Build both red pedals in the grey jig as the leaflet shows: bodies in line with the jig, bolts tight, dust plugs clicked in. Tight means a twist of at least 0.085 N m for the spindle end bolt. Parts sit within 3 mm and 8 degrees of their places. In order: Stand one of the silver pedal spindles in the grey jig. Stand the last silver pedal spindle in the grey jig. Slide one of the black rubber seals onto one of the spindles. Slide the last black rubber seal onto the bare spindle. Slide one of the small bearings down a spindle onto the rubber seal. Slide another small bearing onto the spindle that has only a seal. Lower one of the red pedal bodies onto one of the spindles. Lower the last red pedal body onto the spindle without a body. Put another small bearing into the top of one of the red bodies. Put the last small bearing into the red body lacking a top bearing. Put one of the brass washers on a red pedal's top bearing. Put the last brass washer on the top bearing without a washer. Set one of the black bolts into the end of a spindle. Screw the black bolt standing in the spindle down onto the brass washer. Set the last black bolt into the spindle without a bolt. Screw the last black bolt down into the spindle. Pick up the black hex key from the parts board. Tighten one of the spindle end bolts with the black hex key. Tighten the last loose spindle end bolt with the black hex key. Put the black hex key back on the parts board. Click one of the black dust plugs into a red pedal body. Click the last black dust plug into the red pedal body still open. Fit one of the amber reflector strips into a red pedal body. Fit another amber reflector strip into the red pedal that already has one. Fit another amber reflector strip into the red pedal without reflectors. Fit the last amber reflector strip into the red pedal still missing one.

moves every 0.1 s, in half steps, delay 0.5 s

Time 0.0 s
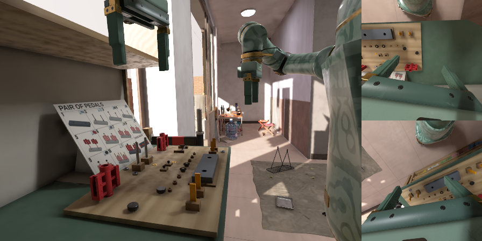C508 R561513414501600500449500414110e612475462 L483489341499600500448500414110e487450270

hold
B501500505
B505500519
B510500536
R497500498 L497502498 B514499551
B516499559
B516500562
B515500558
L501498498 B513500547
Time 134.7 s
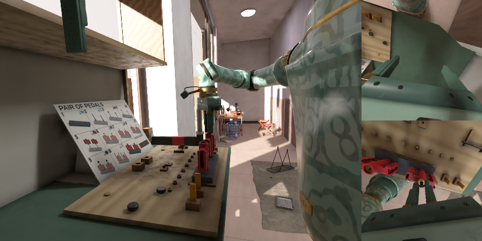C508 R526539426502600501466500594016e582491468 L467489290499600500475500403110e503455229

hold
R500500500500502500491
R498502499500508500500
R500502500500544500500
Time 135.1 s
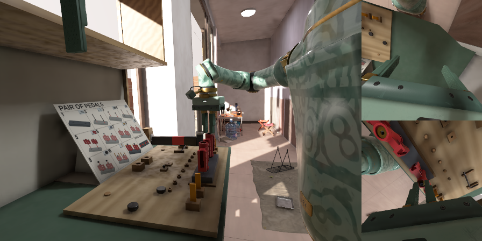C508 R526539426502600501420501560016e582492468 L467489290499600500475500403110e503455229

R500500500500586500500
R501498498500606500500
R501498498500608500500
R502500501500608500500
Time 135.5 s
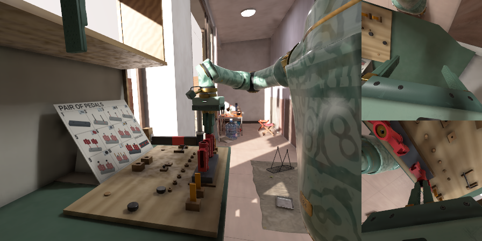C508 R526539426502600501420501561008e582492468 L467489290499600500476500403110e503455229

R502500501500608500500
R500500500500608500500
R500498500500608500500
R500498500500608500500
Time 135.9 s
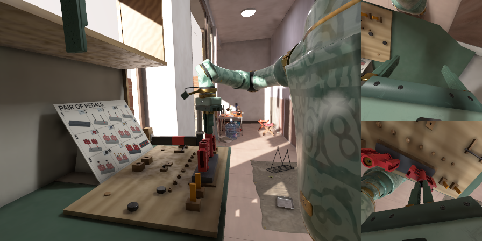C508 R526540426502600501471500596008e582492468 L467489290499600500475500403110e503455229

R500498500502608501500
R501500498501608498500e499488502
R501500498500608500500
R500498500500608500500
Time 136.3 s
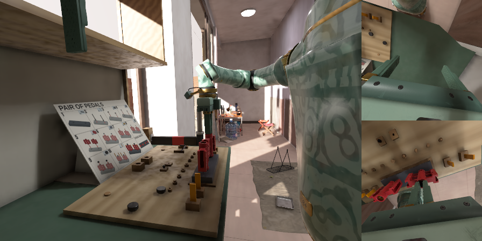C508 R526540426502600500550499587008e582490468 L467489290499600500475500403110e503455229

R502498501500608500500
R502500501500608500500
R500500500500608500500
R501500498500608500500
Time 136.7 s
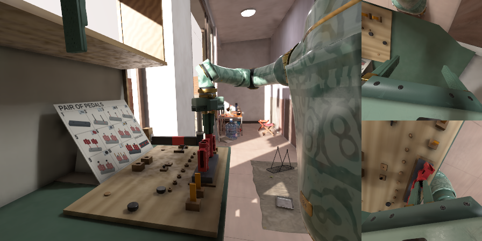C508 R526540426502600500597498523008e582489468 L467489290499600500475500403110e503455229

R500498500500608500500
R500498500500608500500
R500498500500608500500
R501500498500608500500
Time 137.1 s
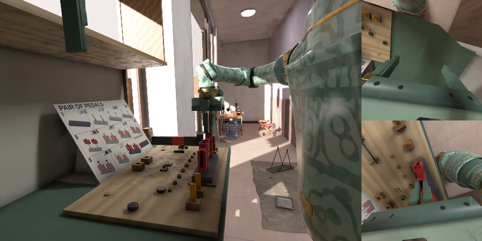C508 R526540426502600501584499445008e582487468 L467489290499600500475500403110e503455229

R503500499500608500500
R502498501500608500500
R500498500500608500500
R500498500500608500500
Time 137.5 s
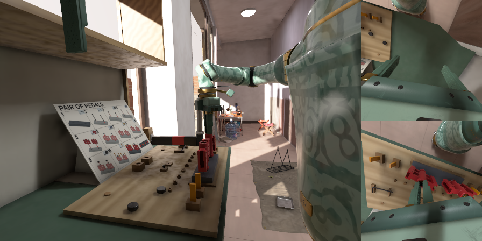C508 R526540426502600501517500402008e582486468 L467489290499600500475500403110e503455229

R500500500500600500500
R500500500500564500500
hold
hold
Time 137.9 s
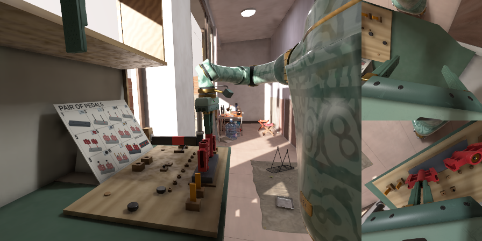C508 R526540426502600501440502420008e582486468 L467489290499600500475500403110e503455229

hold
R503500499502500501528
hold
hold
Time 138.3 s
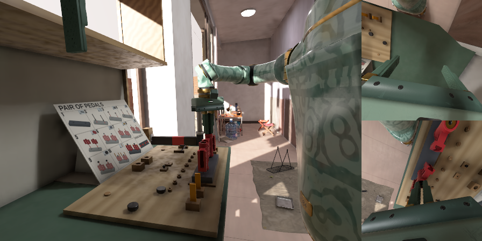C508 R526540426502600500406502466008e582485468 L467489290499600500475500403110e503455229

R500498500
hold
R500498500
R500502500
R500512500
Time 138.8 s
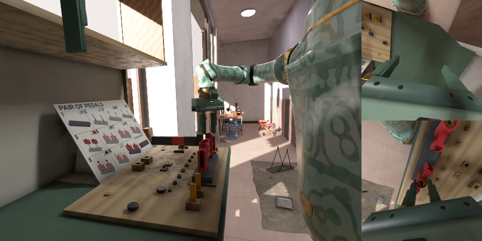C508 R526540426502600501406502467036e582485468 L467489290499600500475500403110e503455229

R500514500e503496502
hold
hold
hold
R501500498500500500497
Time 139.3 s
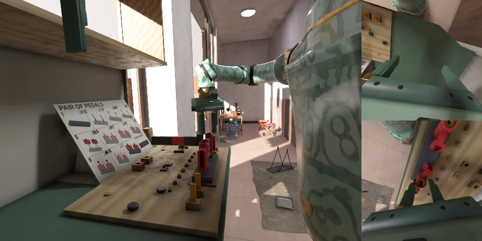C508 R526540426502600501406502466036e582485468 L467489290499600500475500403110e503455229

hold
R501500498500500500497
hold
R502498501500500500497
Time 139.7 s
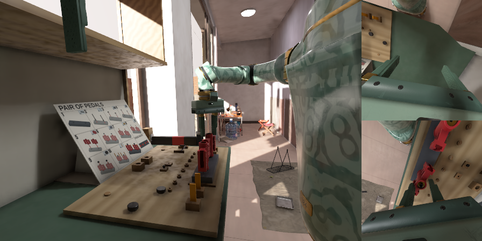C508 R526542426502600501406502466036e582484468 L467489290499600500475500403110e503455229

hold
R500498500500500500497
hold
hold
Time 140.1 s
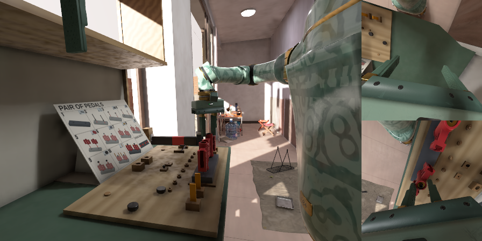C508 R526542426502600501406502466030e582484468 L467489290499600500475500403110e503455229

hold
R500500500499496502500
R500500500499492502500
R501500498500486500500
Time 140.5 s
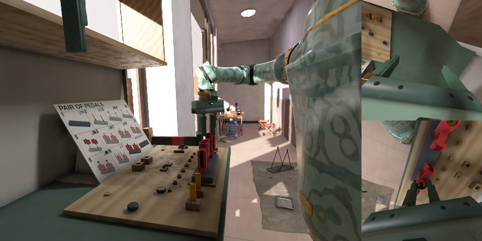C508 R526542426502600501406502466026e582484468 L467489290499600500476500403110e503455229

R501500498500476500500
R500500500500474500500
R502500501500482500500
R502500501500490500500
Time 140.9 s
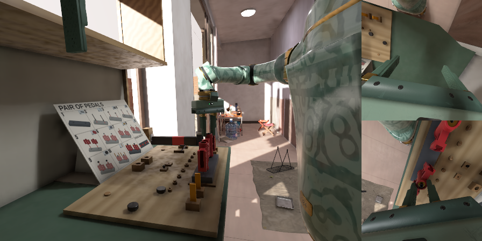C508 R526542426502600501407502465026e582484468 L467489290499600500475500403110e503455229

hold
R501500498500498500500
hold
hold
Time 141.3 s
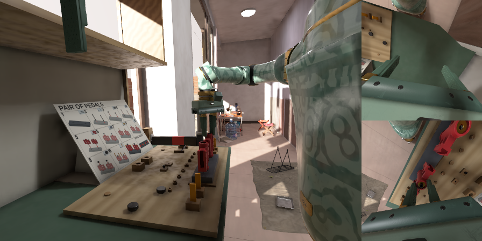C508 R526542426502600501413502450026e582485468 L467489290499600500476500403110e503455229

hold
R500500500500500500508
hold
hold
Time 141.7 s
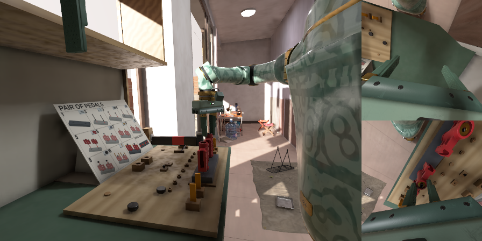C508 R526542426502600501415502447026e582485468 L467489290499600500475500403110e503455229

hold
R502496501
R500486500
R497476498500498500500
R475476494500492500500
R452482486500484500500
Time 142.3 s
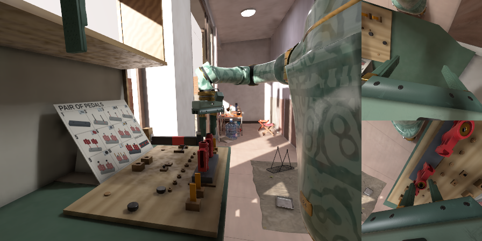C508 R526542426502600501415502447034e582485468 L467489290499600500475500403110e503455229

R432496481500476500500
R423508480500468500500
R425516481500466500500
R429518482500466500500
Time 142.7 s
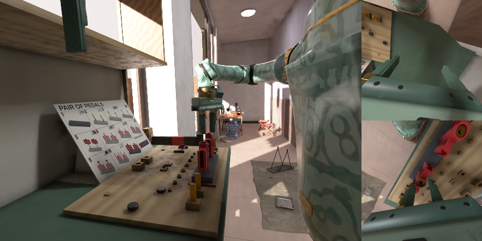C508 R525539425502600501416502446034e582484468 L467489290499600500475500403110e503455229

R433524482499464502500
R435528483499464502500
R437534484499464502500
R440544483501466503500
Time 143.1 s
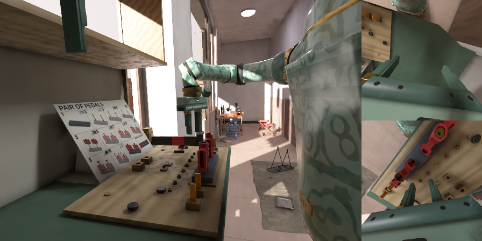C508 R510539422502600501428502431034e567484466 L467489290499600500476500403110e503455229

R447558486501468503500
R455566489499470502500
R473558495499480502500
R491542499501490503500
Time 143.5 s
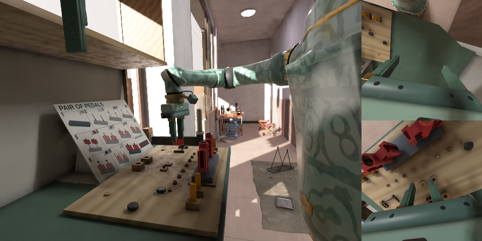C508 R495544418503600500449502414034e553487460 L467489290499600500475500403110e503455229

R500520500
R503506499
hold
hold
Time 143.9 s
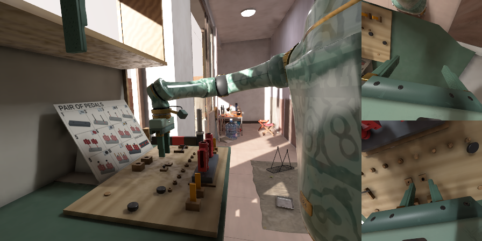C508 R484557415503600500470501405034e544495453 L467489290499600500476500403110e503455229

R500508500500498500490
R500518500
R500520500
R500518500
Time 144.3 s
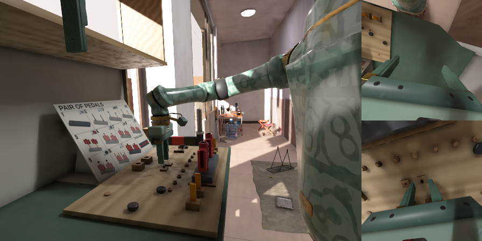C508 R484561415502600500472501404034e543499452 L467489290499600500475500403110e503455229

hold
hold
hold
R502500501502500501483
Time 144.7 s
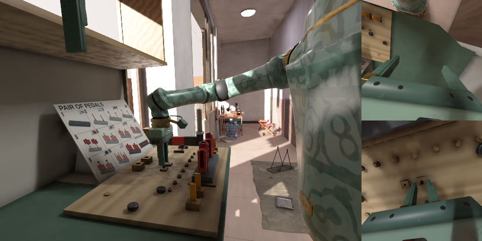C508 R484563415502600501473501404024e543500452 L467489290499600500475500403110e503455229

hold
hold
hold
R501492498500498500500
R501480498500496500500
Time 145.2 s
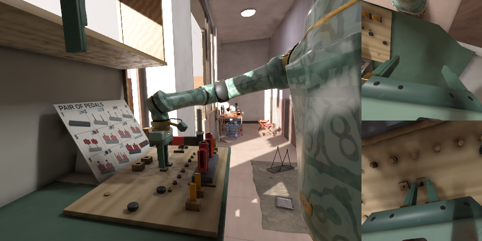C508 R484565415502600500473501404024e543501452 L467489290499600500476500403110e503455229

R507468497500476500500
R515464491500444500500
R522466488500420500500
R526468485500408500500
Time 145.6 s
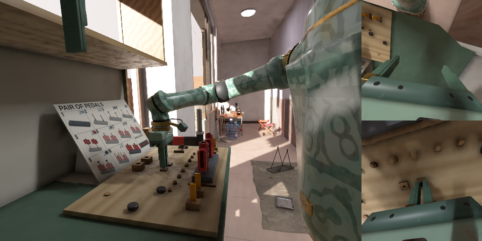C508 R484565415502600501473502404008e543501452 L467489290499600500475500403110e503455229

R524472484498404499500
R523476486501404498500
R522478488500404500500
R522478488500404500500
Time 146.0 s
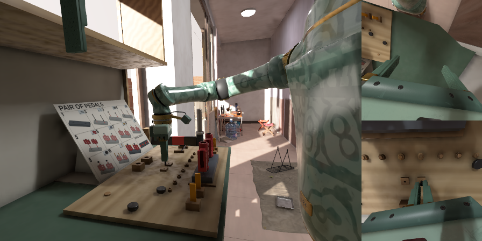C508 R486559414501600501502501400008e544499453 L467489290499600500475500403110e503455229

R522478488501404498500
R521480489501404498500
R521482489500404500500
R521482489500404500500
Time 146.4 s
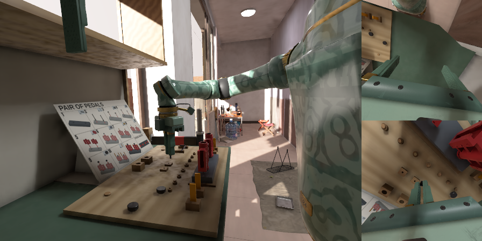C508 R491553411501600501567500426008e546498454 L467489290499600500475500403110e503455229

R521482489500404500500e503514499
R522482488500404500500e501516498
R522482488500404500500e501512498
R521482489501404498500e501510498
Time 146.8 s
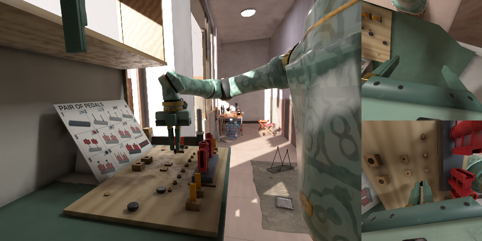C508 R495548408501600501599499490008e547499455 L467489290499600500475500403110e503455229

R521484489501404498500
R522484488498402499500
R522482488498404499500
R523482486500404500500
